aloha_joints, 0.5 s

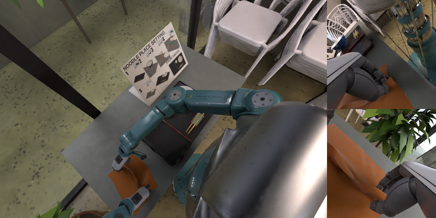R joints 70 1 -92 67 67 -41 -2, 477 131 830, 1 1 -100, 35 94 1, 21, tips 15 29 125, 21 65 125, 4 65 125. L joints 60 63 -89 114 98 -48 -69, 312 203 819, 0 0 -100, 25 97 0, 0, tips 14 -45 122, 21 -58 125, 4 -56 124. Torso joints 325. Base. Camera 222 61 1681, 23 -33 -91, -89 -46 -6
[1.050, 1.108, -1.561, 1.988, 1.713, -0.840, -1.206, 0.00, 0.014, -0.045, 0.122, 0.021, -0.058, 0.125, 0.004, -0.056, 0.124, 1.228, 0.014, -1.599, 1.165, 1.175, -0.709, -0.027, 0.22, 0.015, 0.029, 0.125, 0.021, 0.065, 0.125, 0.004, 0.065, 0.125, 0.325, 0.000, 0.000, 0.000]

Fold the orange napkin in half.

[1.050, 1.107, -1.561, 1.987, 1.713, -0.840, -1.207, 0.00, 0.018, -0.057, 0.117, 0.020, -0.046, 0.121, 0.005, -0.053, 0.122, 1.227, -0.013, -1.593, 1.124, 1.189, -0.709, -0.048, 0.32, 0.015, 0.025, 0.125, 0.021, 0.070, 0.125, 0.004, 0.070, 0.125, 0.325, 0.000, 0.000, 0.000]
